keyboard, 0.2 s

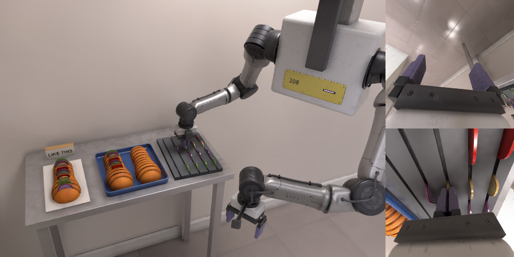R -3 876 1300, 0 100 0, 94 0 34, 2. L 196 811 755, 0 100 0, -79 0 62, 94. Camera 917, 2 52 85, 100 -4 0

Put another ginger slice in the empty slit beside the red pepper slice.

R> a1 r17 s1
